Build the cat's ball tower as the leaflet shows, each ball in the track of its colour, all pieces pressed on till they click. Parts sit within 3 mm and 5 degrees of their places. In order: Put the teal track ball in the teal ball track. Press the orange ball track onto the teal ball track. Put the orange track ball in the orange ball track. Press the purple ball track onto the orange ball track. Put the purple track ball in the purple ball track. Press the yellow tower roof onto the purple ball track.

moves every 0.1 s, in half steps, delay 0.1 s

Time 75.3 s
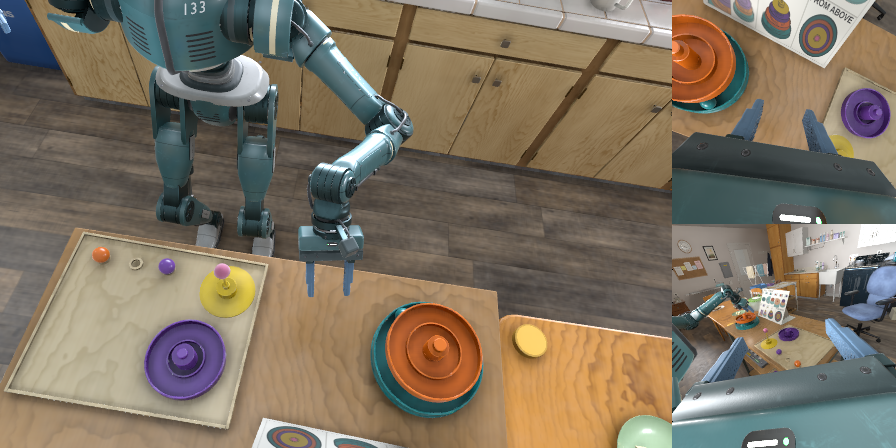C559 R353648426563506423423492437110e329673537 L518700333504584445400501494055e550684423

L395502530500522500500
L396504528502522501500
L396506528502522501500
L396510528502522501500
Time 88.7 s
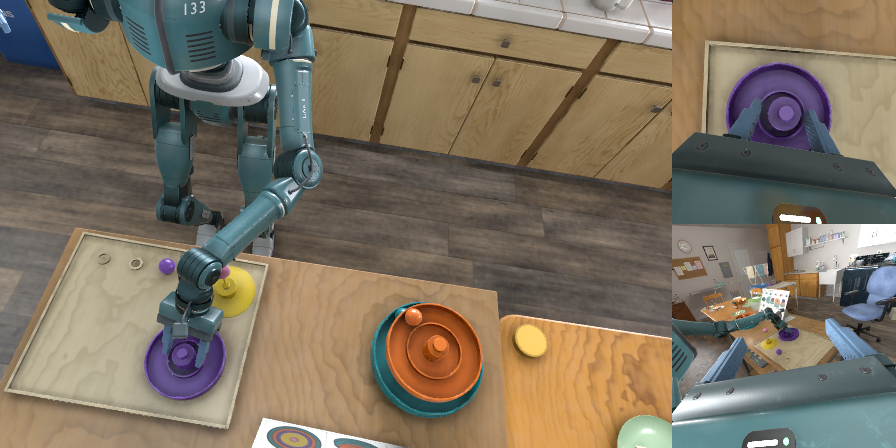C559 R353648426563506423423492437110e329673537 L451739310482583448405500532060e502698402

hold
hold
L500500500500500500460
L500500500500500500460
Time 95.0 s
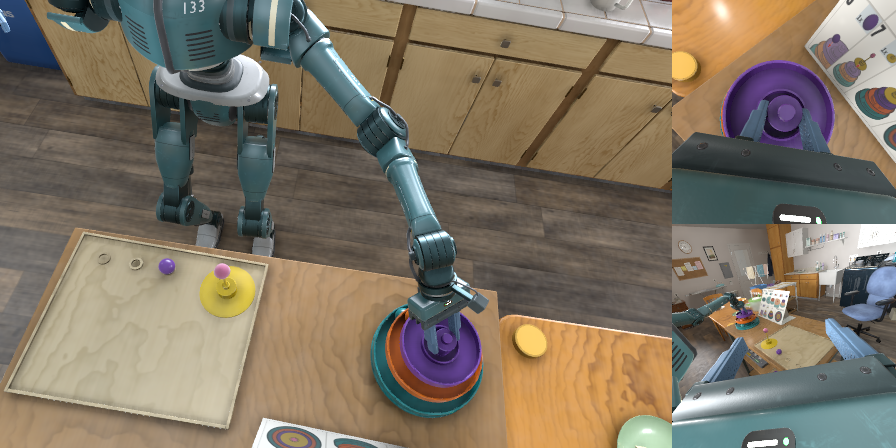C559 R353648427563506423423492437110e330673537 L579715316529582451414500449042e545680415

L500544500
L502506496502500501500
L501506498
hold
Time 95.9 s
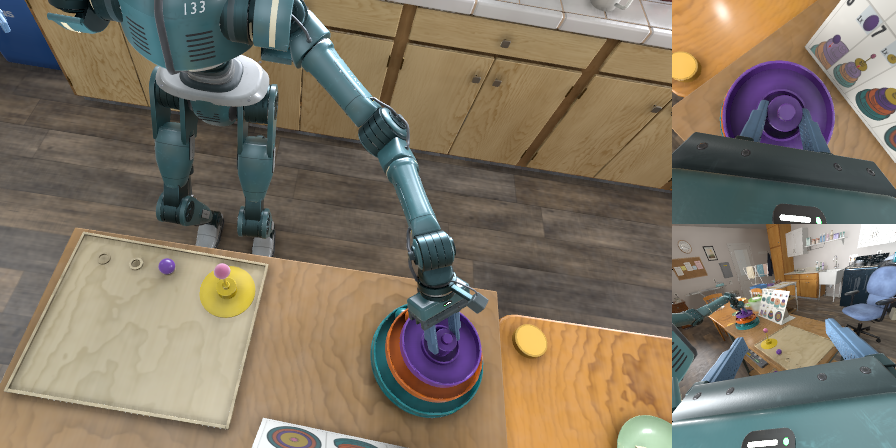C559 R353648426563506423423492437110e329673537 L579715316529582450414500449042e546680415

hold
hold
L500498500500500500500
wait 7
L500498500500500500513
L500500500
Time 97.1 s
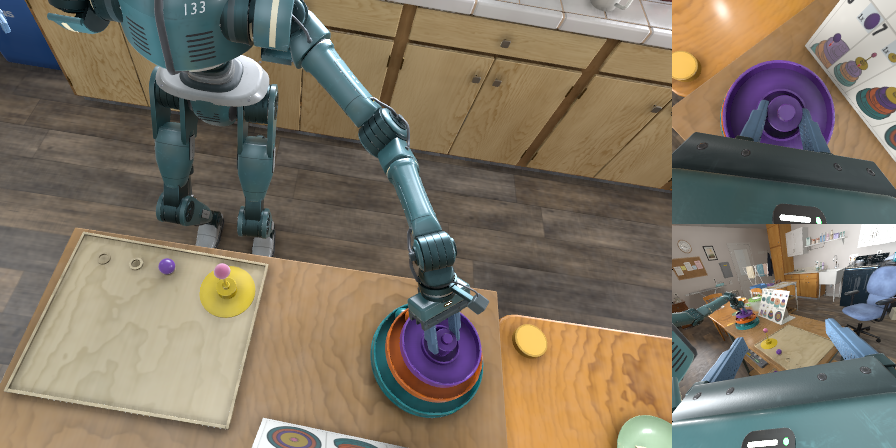C559 R353648426563507423423492437110e329673537 L579715316529582451414500449042e546679415

hold
hold
hold
hold
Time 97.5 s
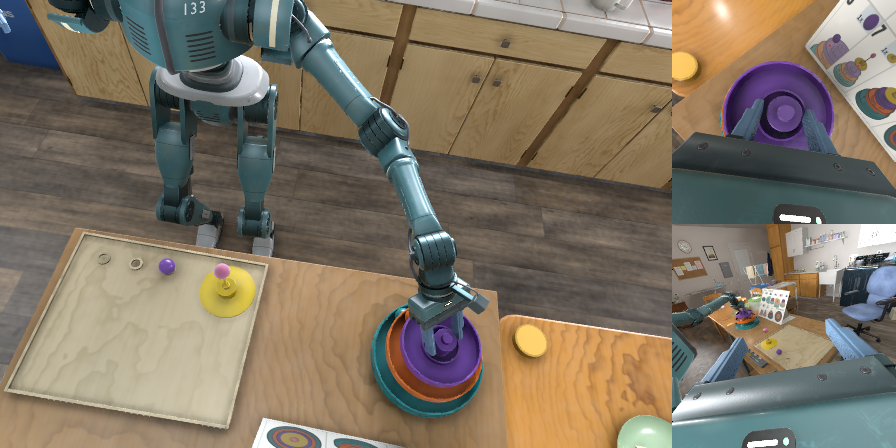C559 R353648426563506423423492437110e329673537 L579715315529582451414500449055e546679415

L500498500
L500480500502500501500
L496458503502502501500
L480442510501506498500
L460434519501512498500
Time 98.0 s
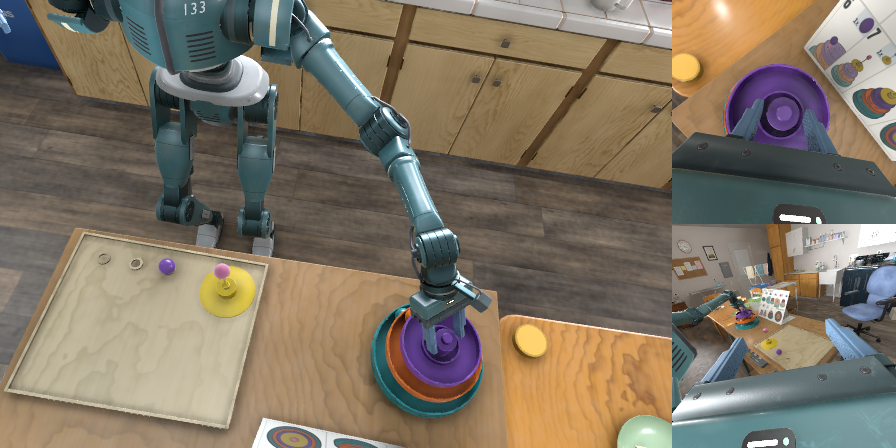C559 R353648426563506423423492437110e329673537 L579711316528583452414500450055e546678415

L441436525502516501500
L425444531502520501500
L413452534502522501500
L409458537502522501500
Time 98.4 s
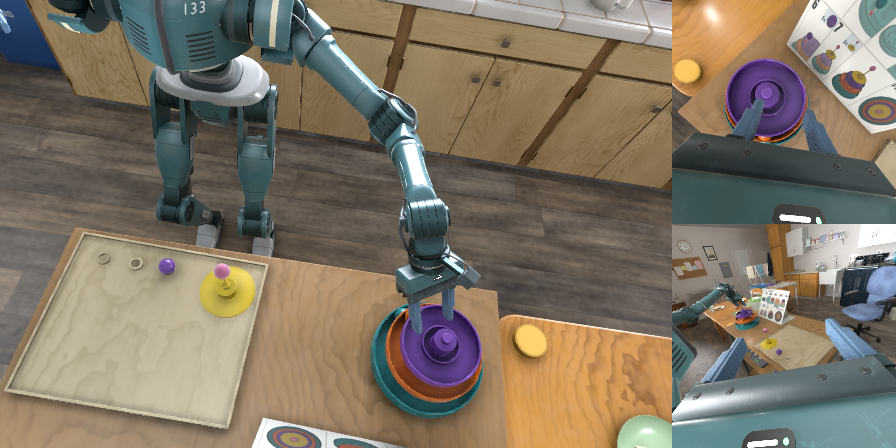C559 R353648426563506423423492437110e329673537 L567697321523583449408501460055e551676420

L407464537502522501500
L403470536502524501500
L401476535504524502500
L400484537504522502500
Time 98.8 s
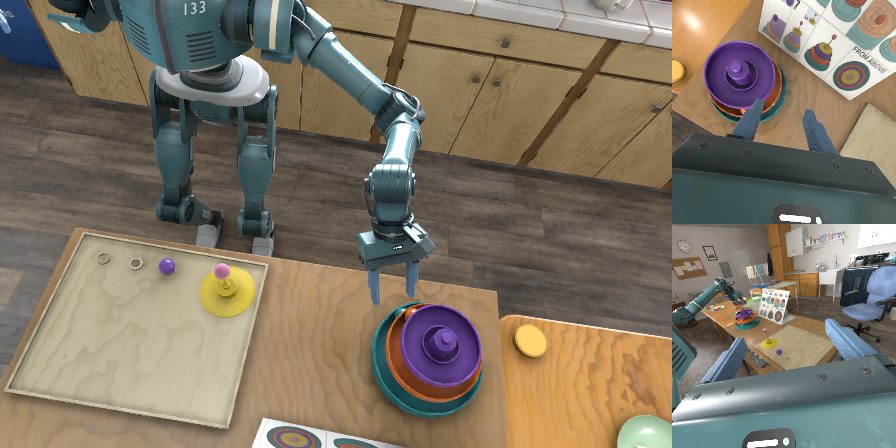C559 R353648426563506423423492437110e329673537 L546689329514583447403501476055e554676424

L399490536502522501500e492512494
L397496535502524501500e487516489
L396500532502524501500
L396504532502524501500
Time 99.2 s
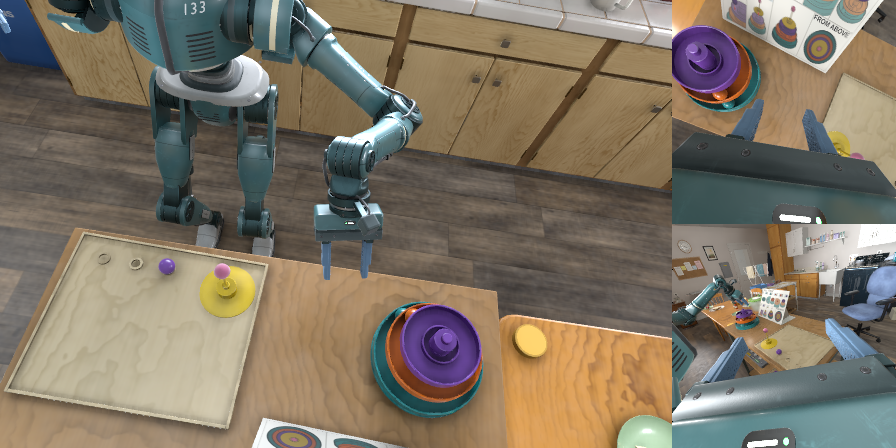C559 R353648426563506423423492437110e329673537 L524686337505584446400502493055e553678423

L399510531502524501500
L399516530502524501500
L399520530502522501500
L399526530504522502500
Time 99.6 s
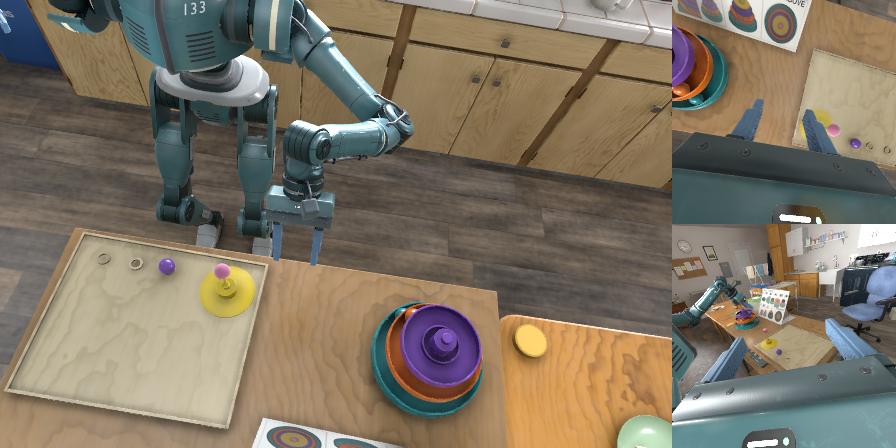C559 R353648426563506423423492437110e329673537 L501688343495585447401502511055e548681419

L402532529502522501500
L406534526502522501500
L406538526502522501500
L406542524502522501500
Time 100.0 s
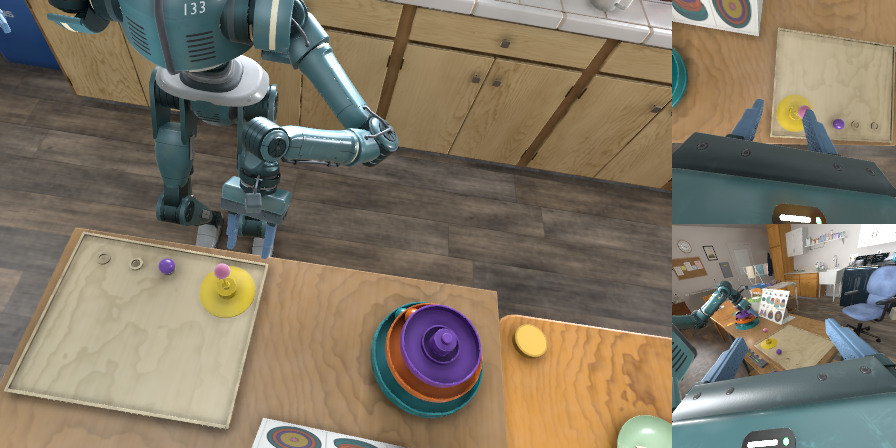C559 R353648426563507423423492437110e329673537 L479695350487585450404501528055e540686413

L409548523502522501500
L412552522502522501500e456536490
L413556520502522501500e452538493
L415560519502520501500
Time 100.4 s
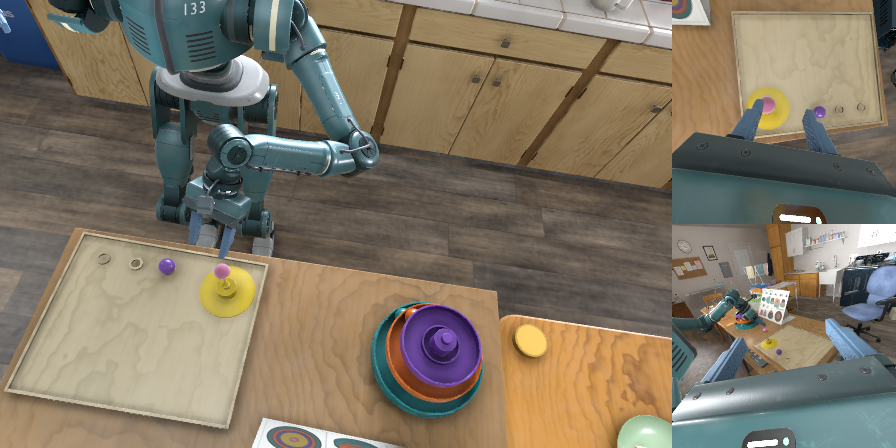C559 R353648426563507423423492437110e329673537 L459705355479586454410501544055e531693410

L419564517499520502500
L423568517499520502500
L433568515502518501500
L446566512502514501500
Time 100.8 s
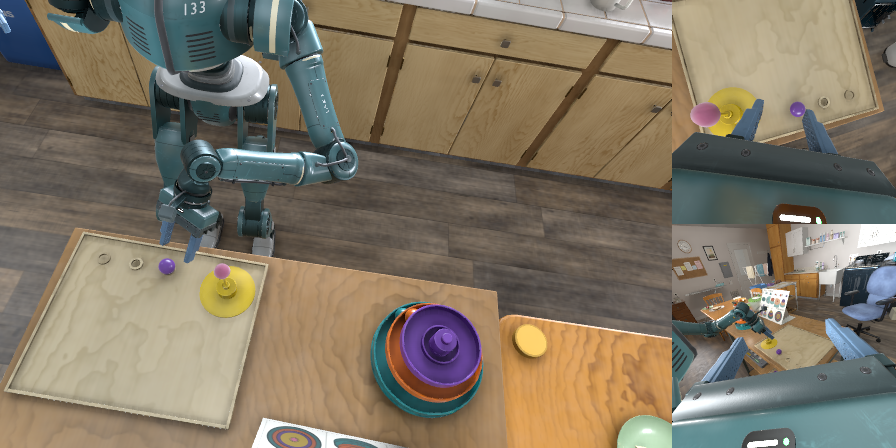C559 R353648426563507423423492437110e329673537 L441720359471586458418500557055e521700409

L463556507500512500500
L480542506500508500500
L493522501
hold
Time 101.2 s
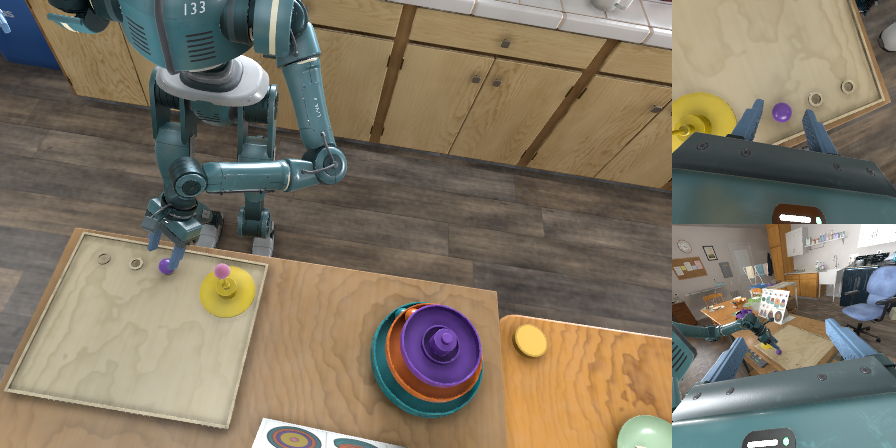C559 R353648426563507423423492437110e329673537 L432732360468587462424500564055e516705411

L500500500
hold
L500502500
L498516499
L497534496
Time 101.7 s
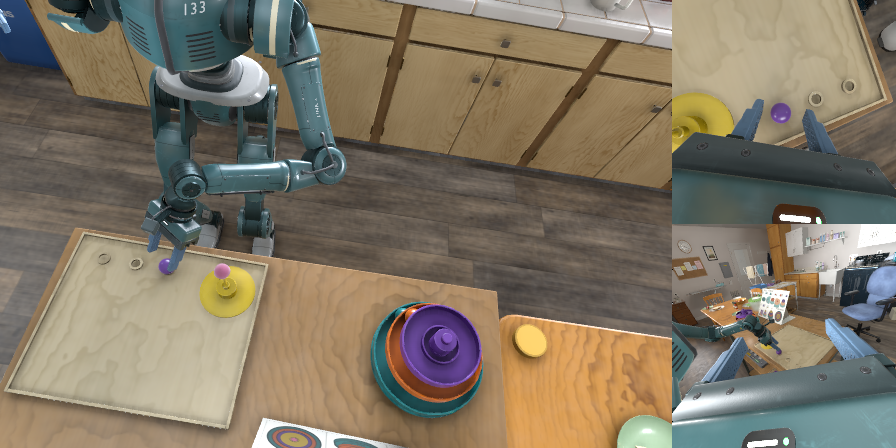C559 R353648426563506423423492437110e329673537 L432734360468587462424500564055e516705411

L497542496
L498544499
L499536502
L500524500
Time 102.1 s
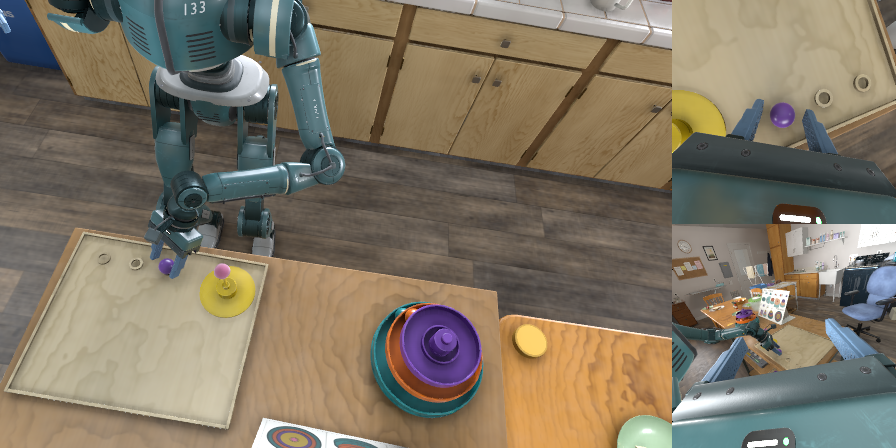C559 R353648426563506423423492437110e329673537 L431743360468587462424500564055e516708413

L500512500
hold
hold
hold
L500500500500500500460
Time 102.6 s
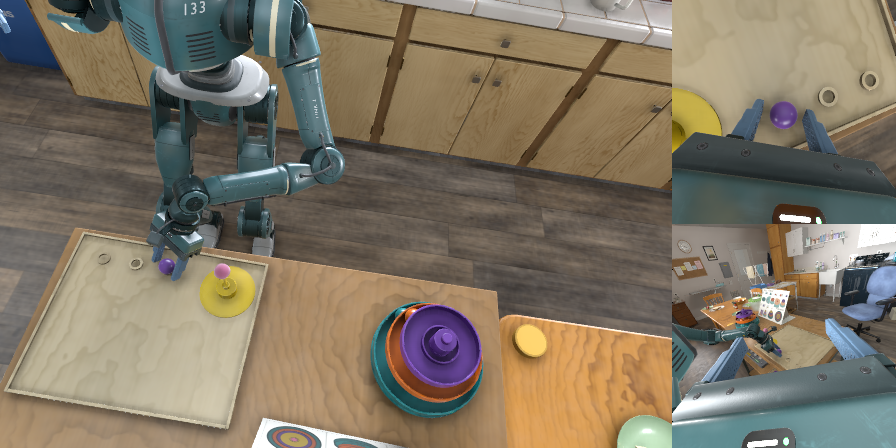C559 R353648426563506423423492437110e329673537 L431745360468587462424500565055e516709414

L500500500500500500460
L500500500500500500460
L500500500500500500460
hold
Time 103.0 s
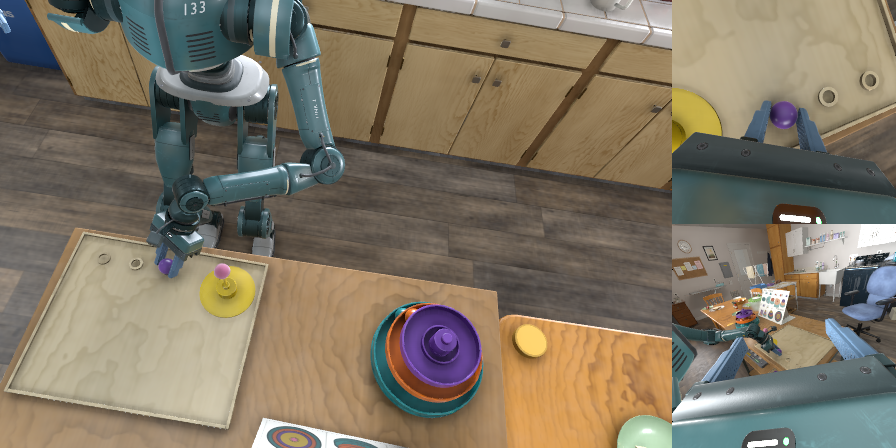C559 R353648426563506423423492437110e329673537 L432745360468587462424500564035e516709414

hold
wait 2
L502482501
L510464503500498500500
L539460507500490500500
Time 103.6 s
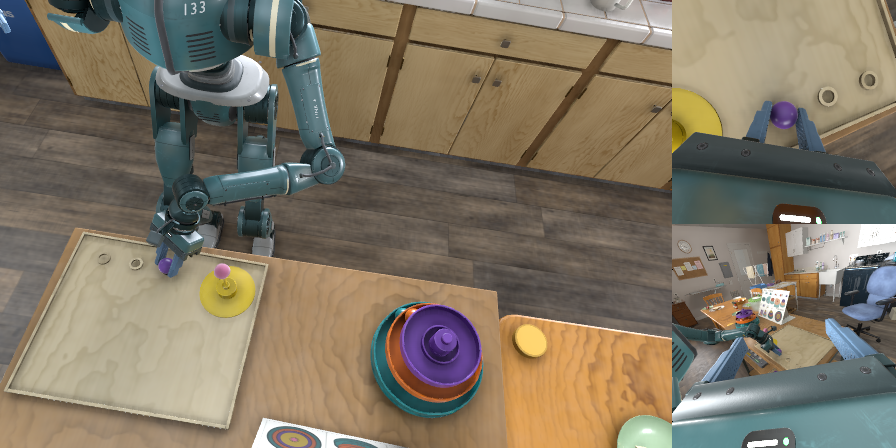C559 R353648426563506423423492437110e329673537 L432744360468587462424500565034e516708414

L567468512500482500500
L588476515500480500500
L598482513500478500500
L602486509500476500500
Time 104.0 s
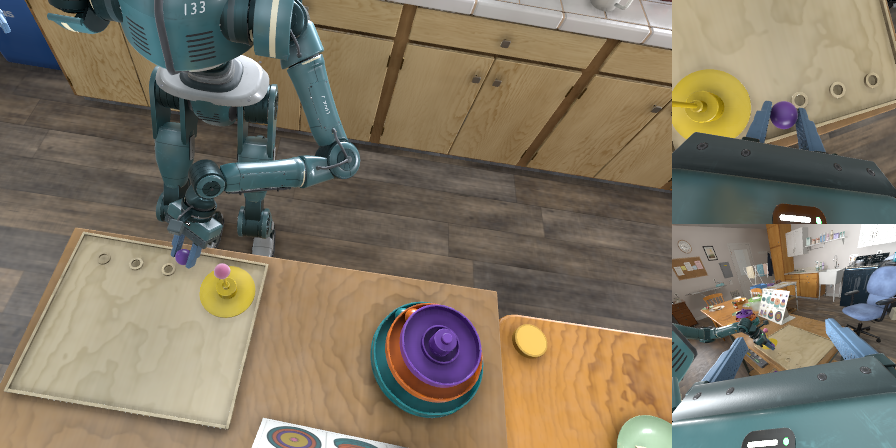C559 R353648426563506423423492437110e329673537 L445736363472586458417500556034e526706418

L604486505500476500500
L606486502500476500500
L605488499498474499500
L602488496498474499500
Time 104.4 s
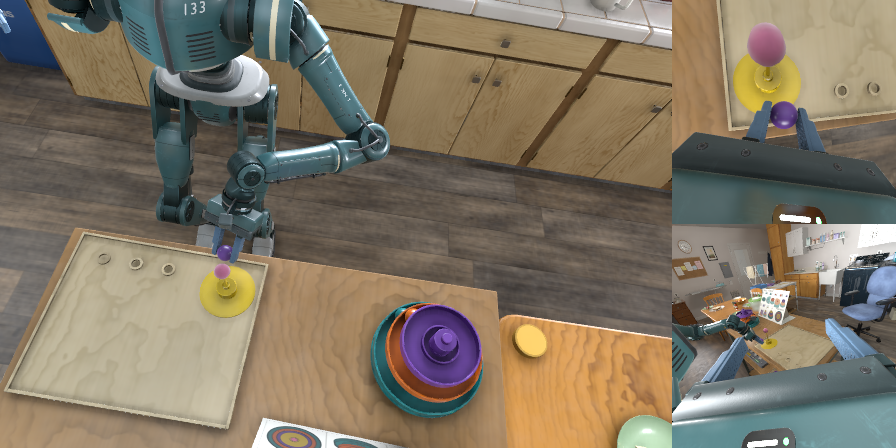C559 R353648426563506423423492437110e329673537 L468733364480586453408500539034e543700427

L602486491500476500500
L604484487501476498500
L603482483501476498500
L601480479500476500500
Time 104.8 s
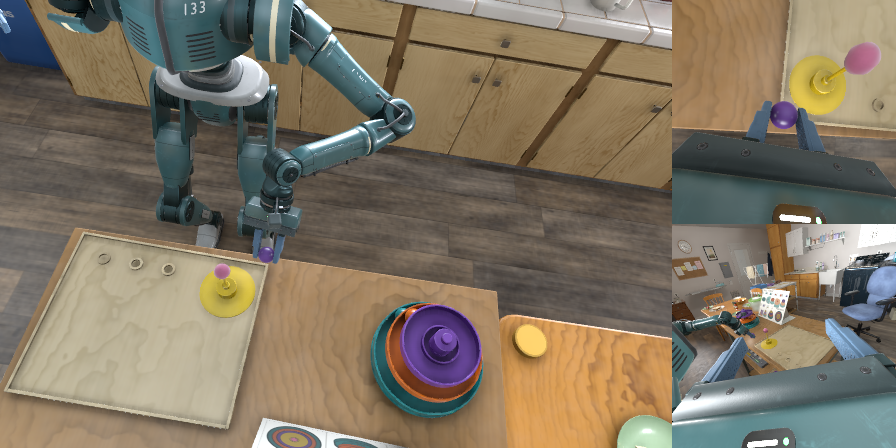C559 R353648426563506423423492437110e329673537 L491730362490586450402500521034e555690437

L600480477498474499500
L601478475498474499500
L600478472500476500500
L598476467500476500500
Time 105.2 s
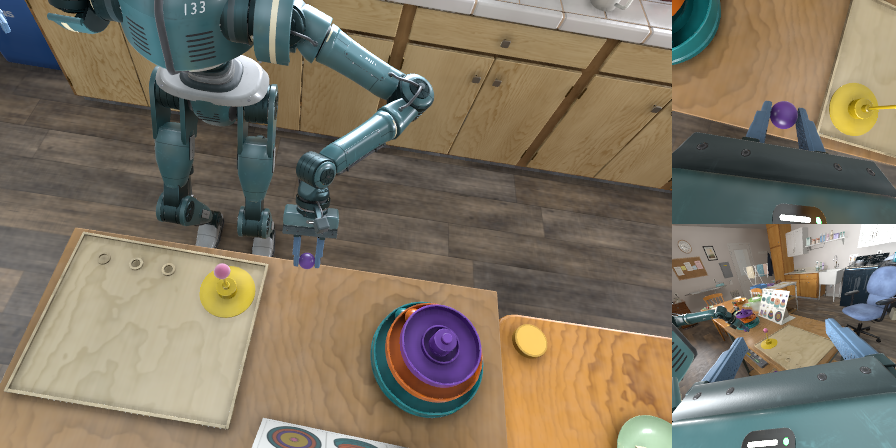C559 R353648426563506423423492437110e329673537 L514725358500585448400500501034e563678443

L595476463498474499500
L594474461498474499500
L592472460498476499500
L591470457498476499500
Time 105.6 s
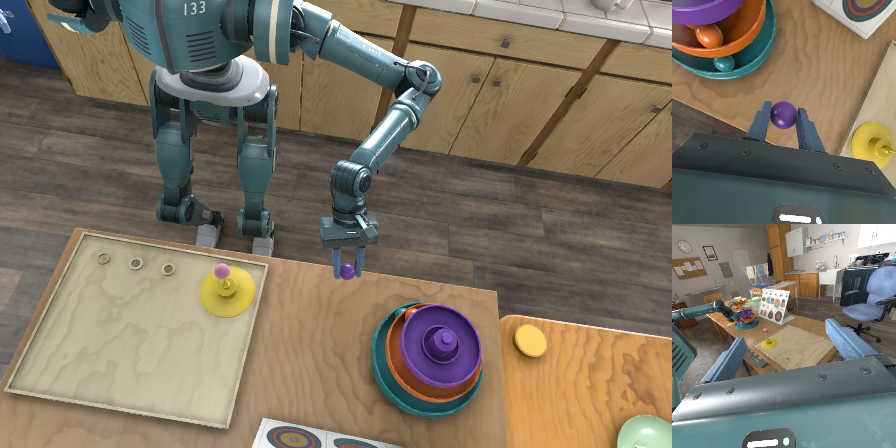C559 R353648426563506423423492437110e329673537 L535719350510585448402500482034e565672445

L589470454501476498500
L587470448501476498500
L586470446498476499500
L579472447498478499500
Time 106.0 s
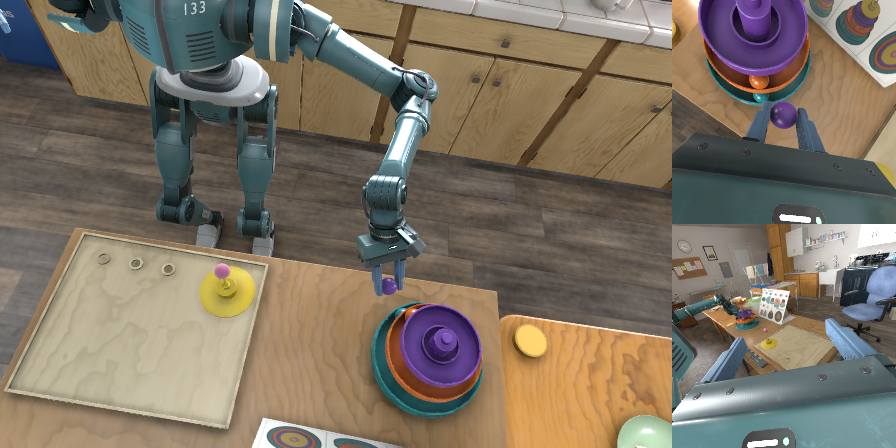C559 R353648426563506423423492437110e329673537 L555712340519585451407500464034e562675439

L568476450498480499500
L550486460499484497500
L533496469499488497500
L517500484
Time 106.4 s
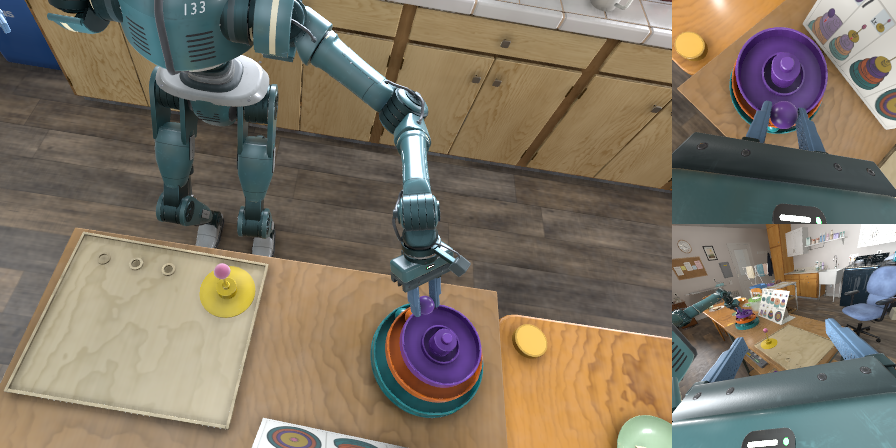C559 R353648426563507422423492437110e329673537 L570708329526585454413500451034e556678428

L504500495
hold
hold
L500516500
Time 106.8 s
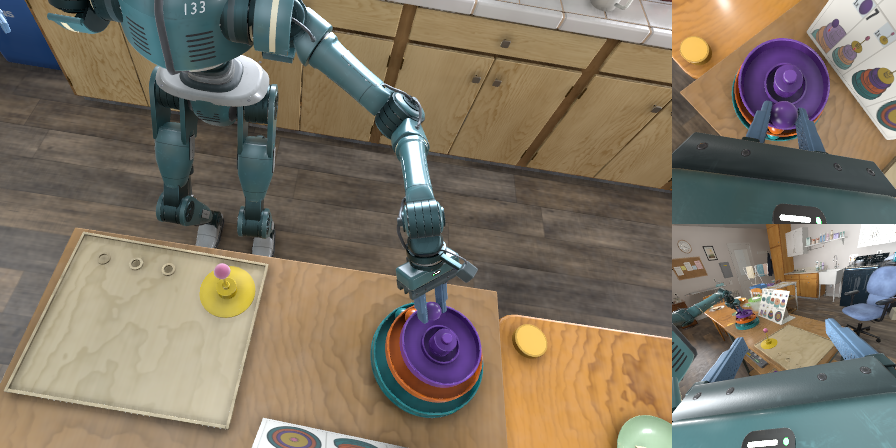C559 R353648426563506423423492437110e329673537 L572708327528584454414500449034e555678426

L499532502
L499542502
L500542500
L500534500
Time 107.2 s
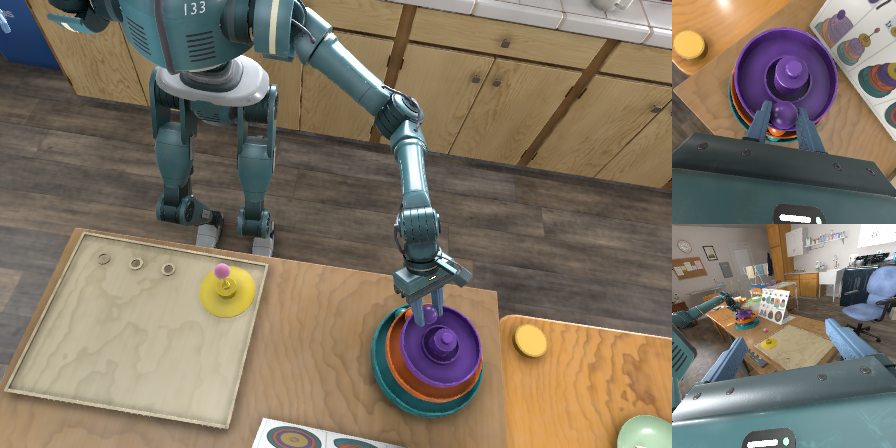C559 R353648426563506423423492437110e329673537 L572715328528584454414500449034e555679427

L500524500
hold
L500504500
hold
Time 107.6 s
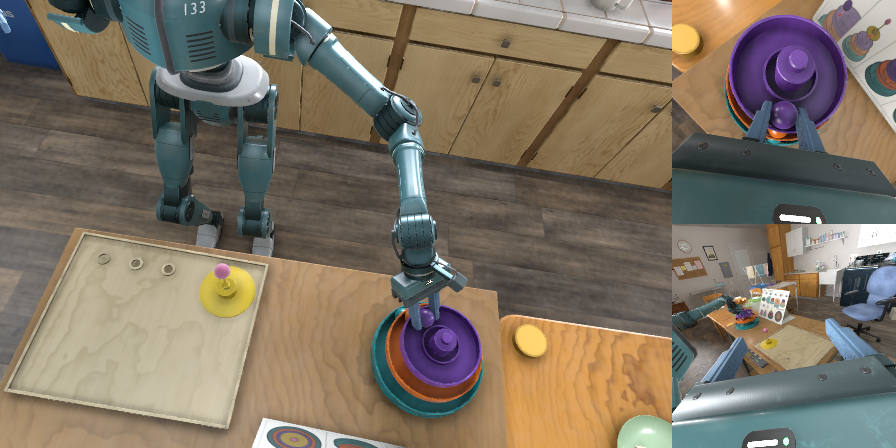C559 R353648426563506423423492437110e329673537 L572719327528584454414500449034e555681427

hold
L500500500500500500510
hold
hold
hold
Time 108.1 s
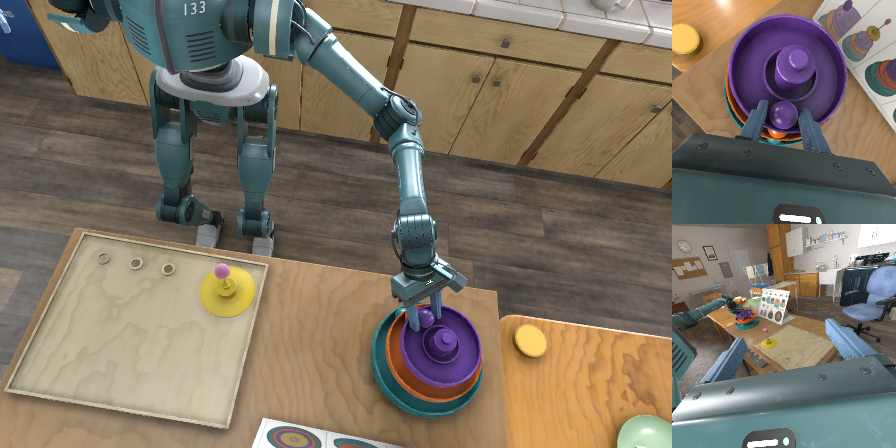C559 R353648426563506423423492437110e329673537 L572719327528584454414500449044e555681427

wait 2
L500480500
L495462502
L472460507498508499500
L447470510497518501500
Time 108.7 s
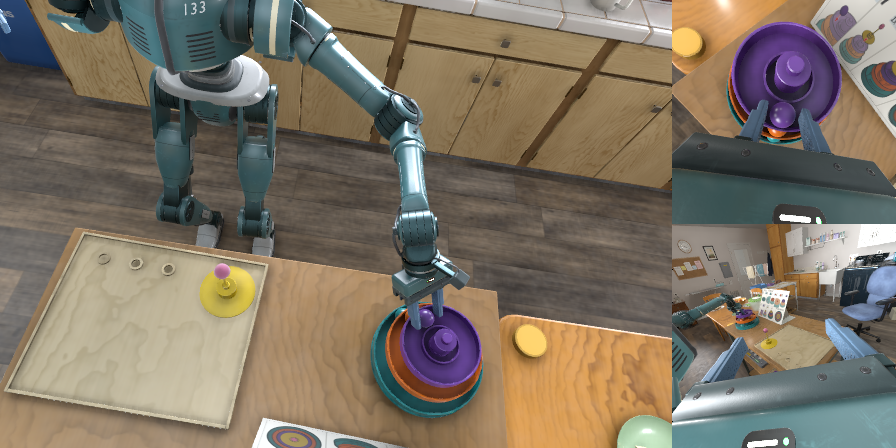C559 R353648426563506423423492437110e329673537 L572715328528584454414500449044e555680427

L421490518497524501500
L403508522497528501500
L398514527496530500500
L398516529496530500500
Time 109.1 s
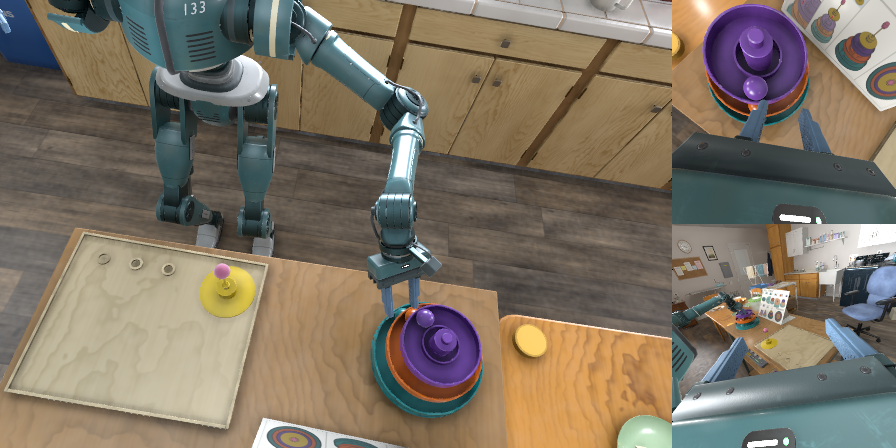C559 R353648426563506423423492437110e329673537 L556712331519583448407499464044e558679433

L397516530497530501500
L397518530497530501500
L400518534496530500500
L400516537495532502500
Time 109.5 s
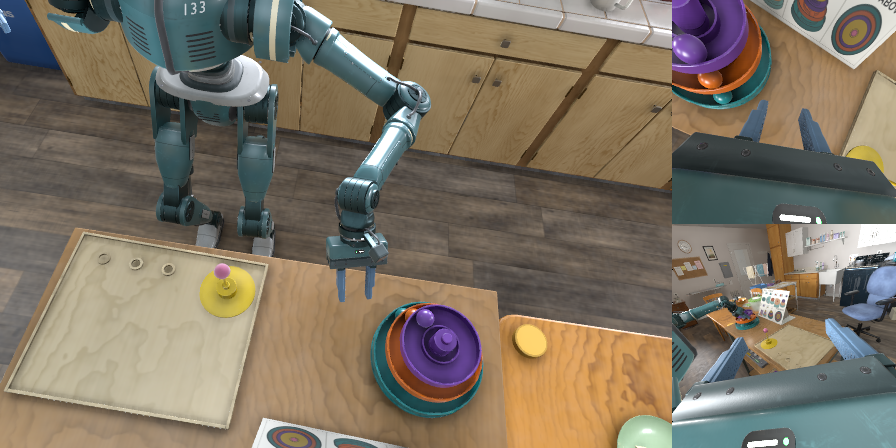C559 R353648426563506423423492437110e329673537 L533716338507581442401499486044e560680437

L402516538496532503500
L401516539497530501500
L400514538496530500500
L401514541496530500500
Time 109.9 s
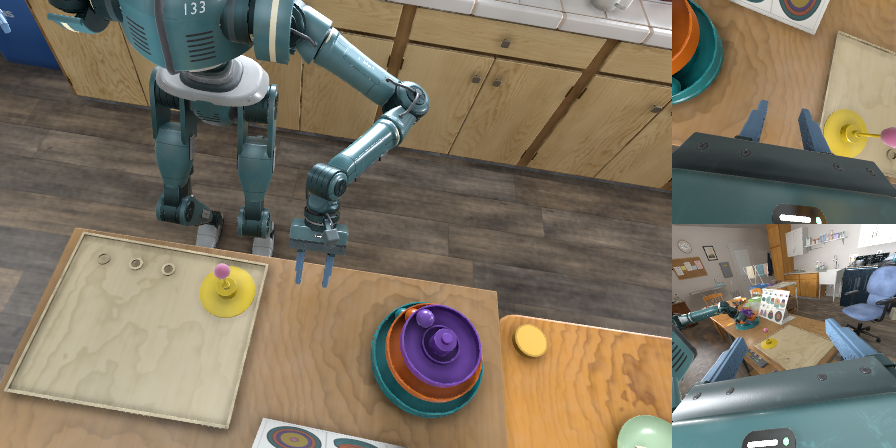C559 R353648426563506423423492437110e329673537 L511719346493580440401498510044e560682439

L402514542496530500500
L404514543497530501500
L409514541497528501500
L420516537496526500500
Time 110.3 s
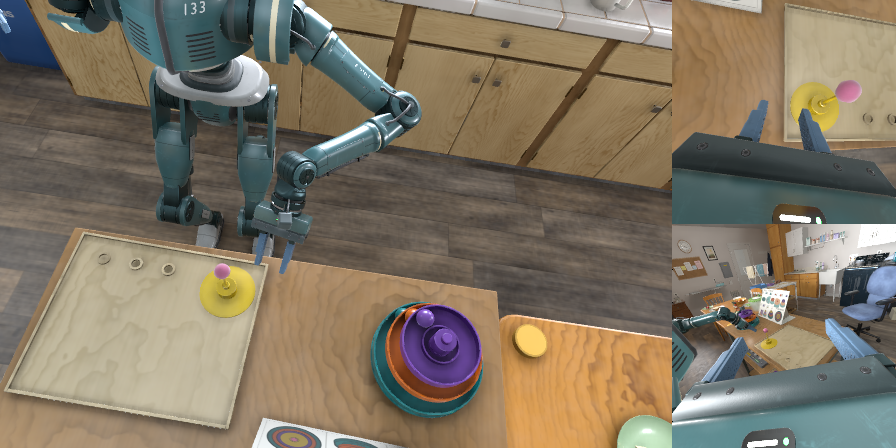C559 R353648426563506423423492437110e329673537 L489722355479578441405499533044e556689437

L438516523497520501500
L457516511499512502500
L479510503500506500500
hold
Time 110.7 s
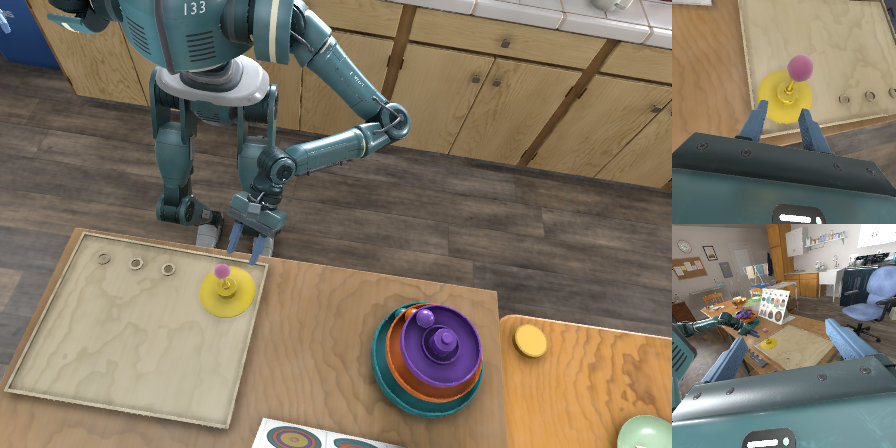C559 R353648426563507423423492437110e329673537 L474726361470576443412500547044e552695435

L500500500
hold
L498502499500500500516
L495516491
L489532481e486514491
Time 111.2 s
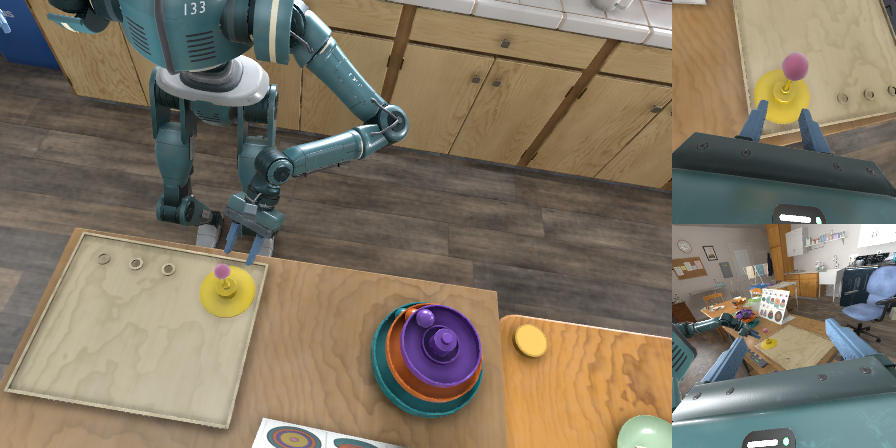C559 R353648426563506423423492437110e329673537 L473727361469577443412500547047e551695435

L483546470
L479552461
L480550464
L483542470
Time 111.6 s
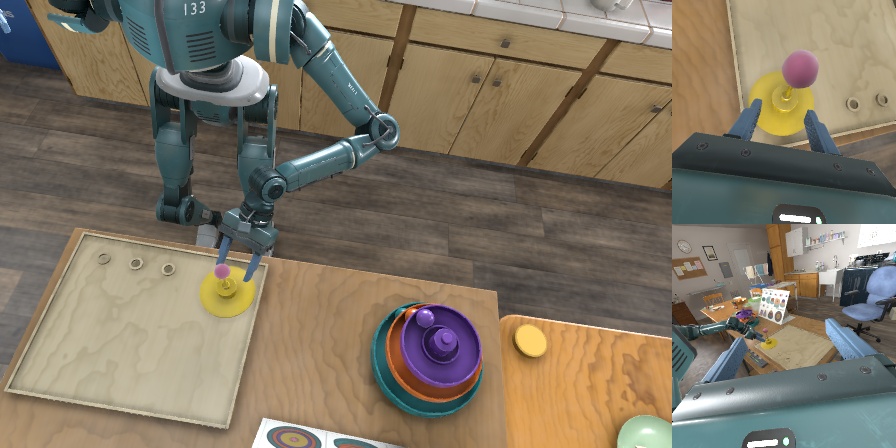C559 R353648426563506422423492437110e329673537 L470736354469577443412500547060e546700432

L487532476
L491522482
L495510491
hold
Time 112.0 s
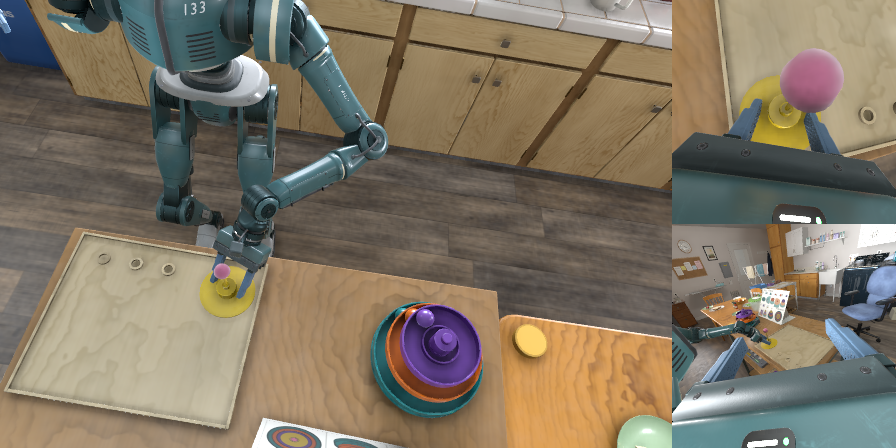C559 R353648426563507423423492437110e329673537 L467744349469577444412500548060e540704430

hold
L502500501500500500460
L500500500500500500460
L500500500500500500460
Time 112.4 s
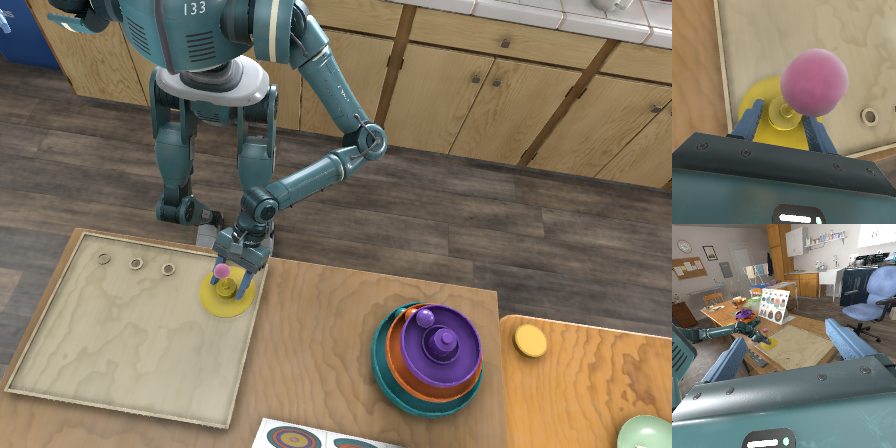C559 R353648426563506423423492437110e329673537 L467744349469577443412500548051e540705430

L500500500500500500460
L500500500500500500490
L500500500500500500490
L500500500500500500490
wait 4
L503482499500498500500
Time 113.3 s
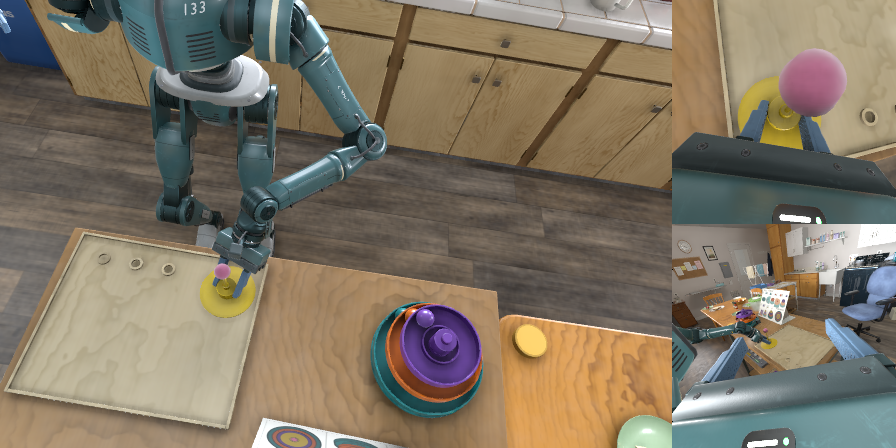C559 R353648426563506423423492437110e329673537 L467744349469577443412500548042e540705430

L509462495500496500500
L525446485500492500500
L543442479500486500500
L561438469500482500500
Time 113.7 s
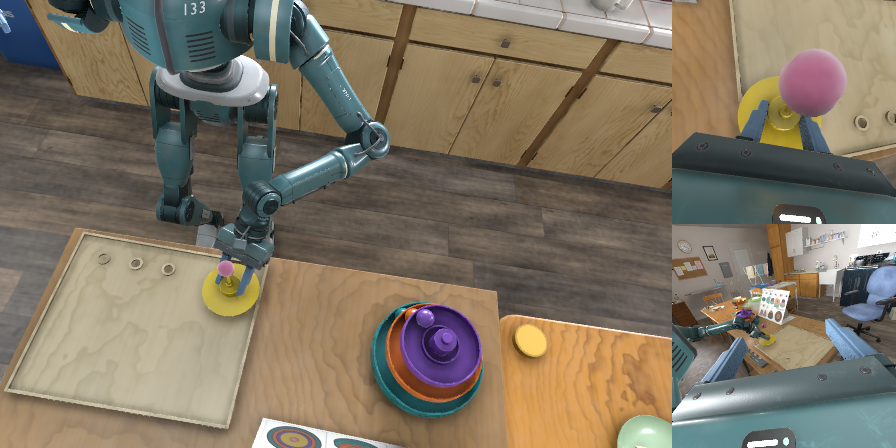C559 R353648426563506423423492437110e329673537 L471735347472577442410500543042e542702428

L572440466500480500500
L579442465500478500500
L583446465500478500500
L585450465500478500500
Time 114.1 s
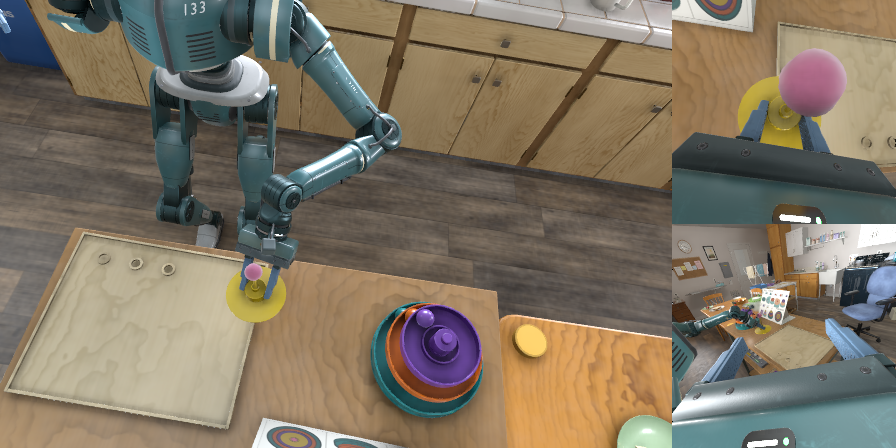C559 R353648426563506423423492437110e329673537 L487722339482576438404500528042e547695427

L587454466500476500500
L590456465500476500500
L591458468500478500500
L592460469499478497500
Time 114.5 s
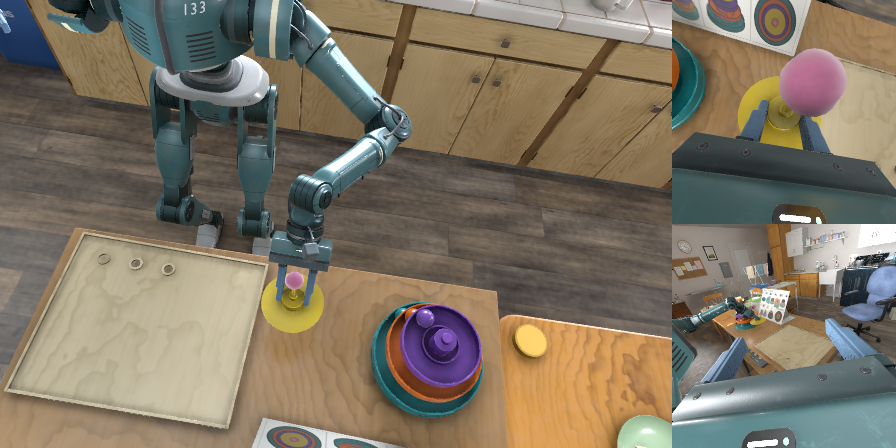C559 R353648426563506423423492437110e329673537 L507712332492577436401499511042e551689427

L594464470499476497500
L595468472500476500500
L597470473500476500500
L597472473500476500500
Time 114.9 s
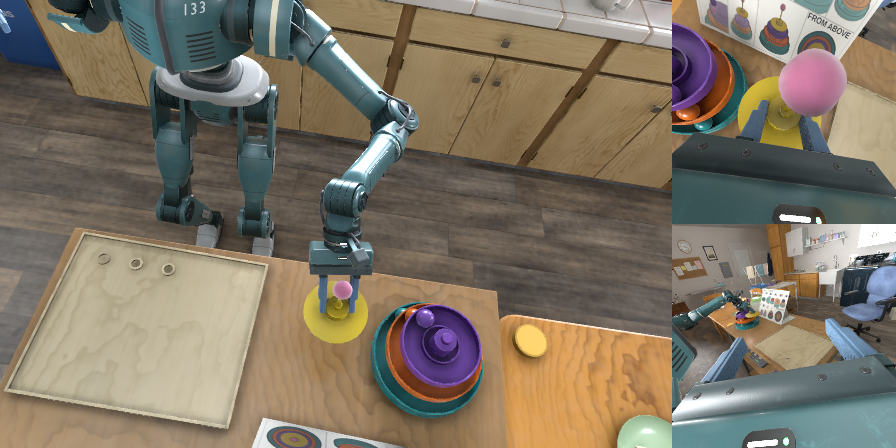C559 R353648426563506423423492437110e329673537 L528704325504577436400500493042e553684427

L598476476500476500500
L600480477498476499500
L602484478498476499500
L603488480500474500500
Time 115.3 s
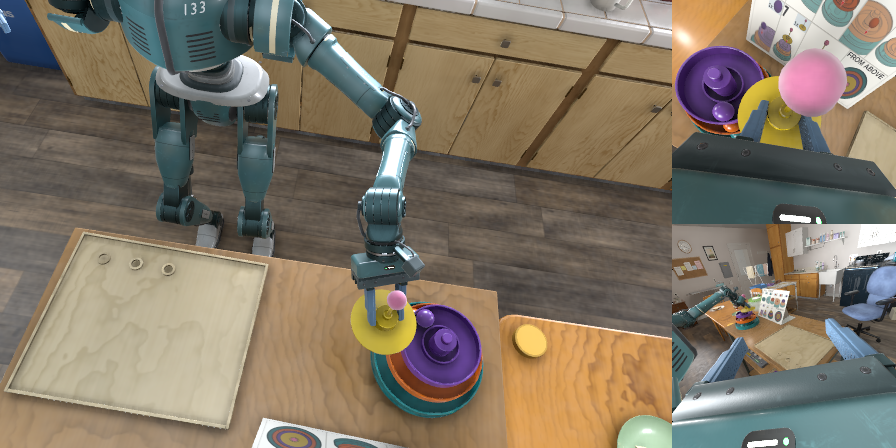C559 R353648426563506423423492437110e329673537 L550699320516577438403499475042e554680425

L602494482501474498500
L595502486499478497500
L586508488498480499500
L563516493500484500500
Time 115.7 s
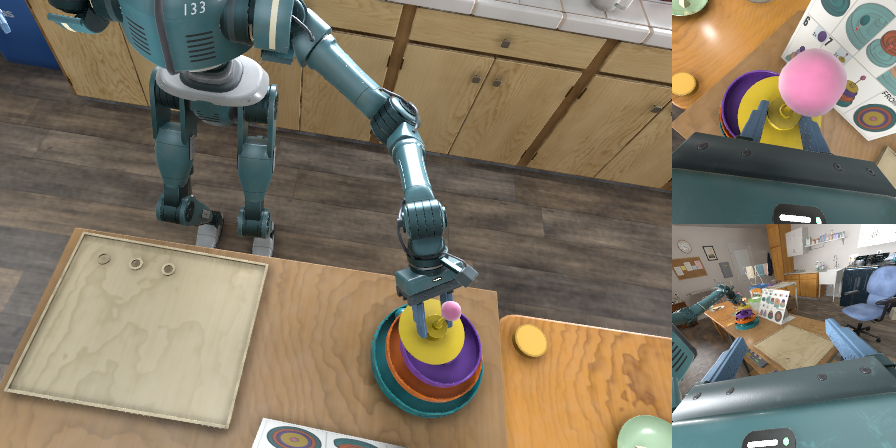C559 R353648426563506423423492437110e329673537 L572698317527577442409499458042e552677421

L537522496501490498500
L517514497
L504504500
hold
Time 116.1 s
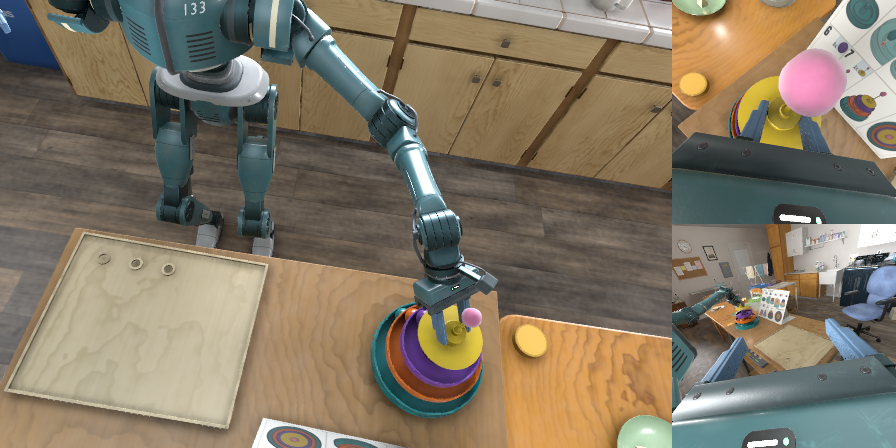C559 R353648426563507423423492437110e329673537 L580702316531577444412500452042e550677419

hold
hold
L498504499
L496508498
L498512499
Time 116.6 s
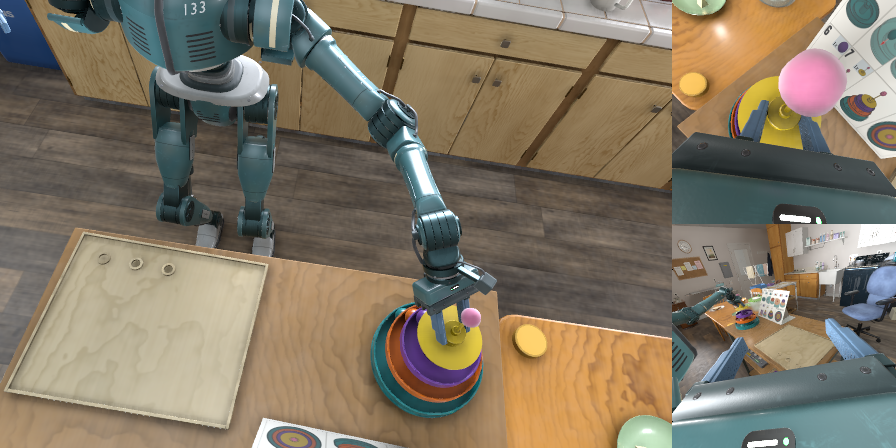C559 R353648426563506423423492437110e329673537 L579702316531577444412500452042e550677419

L500510500
L499510502
L497510501
L500510500
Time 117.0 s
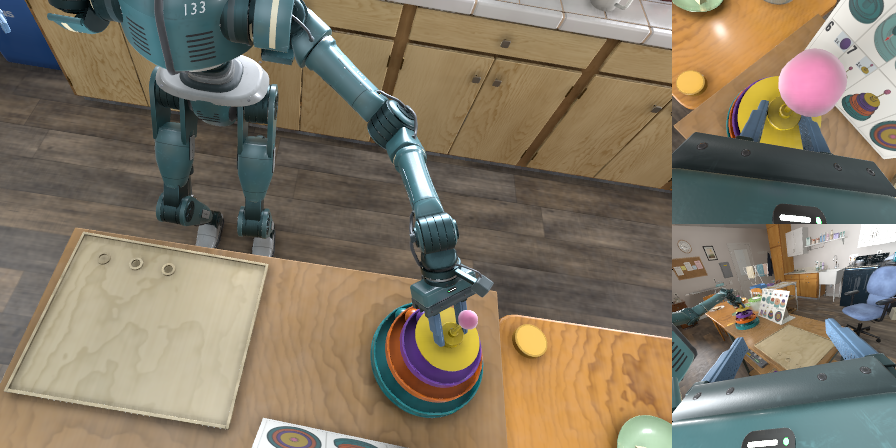C559 R353648426563506423423492437110e329673537 L579704316531576443412500452042e550678419

L500514500
L500518500
L499512502
L499512502
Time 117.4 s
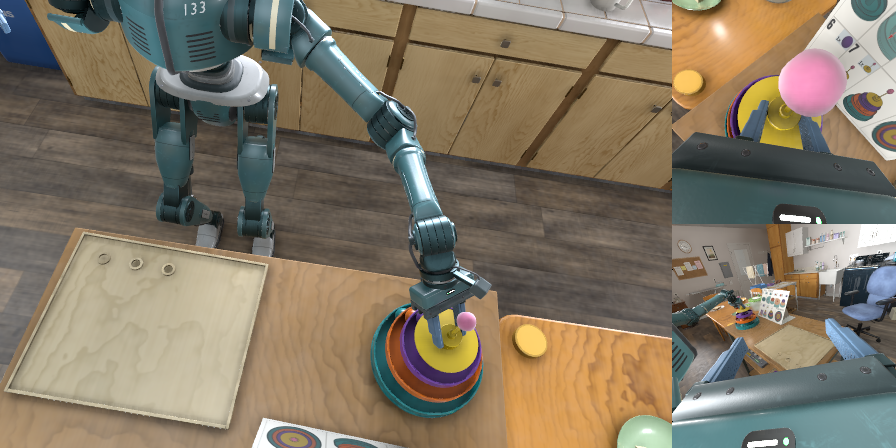C559 R353648426563506423423492437110e329673537 L579706316531576443412500452042e550678420

L499518502
L499522502
L499526502
L499530502
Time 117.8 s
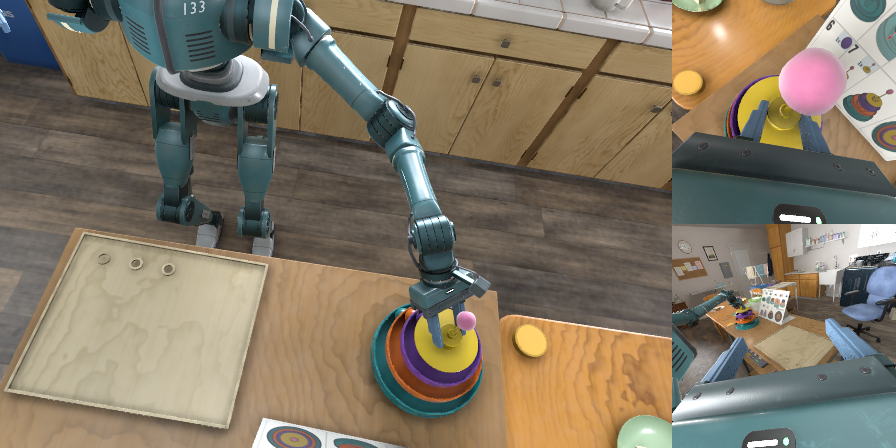C559 R353648426563506423423492437110e329673537 L579706316531575442412500452042e550679420

L499534502
L499538502
L497542501
L497546501
